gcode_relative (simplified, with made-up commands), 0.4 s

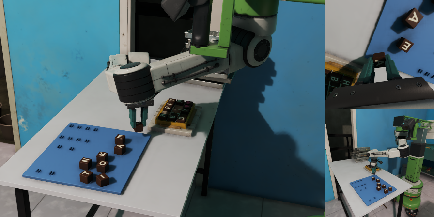R 676 -56 70, 0 0 -100, 81 58 0, 29. Base. Camera 289 1256 811, 20 -87 -45, -97 -24 4

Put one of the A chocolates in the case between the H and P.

G91 G1 X-25.0 Y-65.2 Z20.5 A-0.1 B-0.1 C-14.8 S27.2
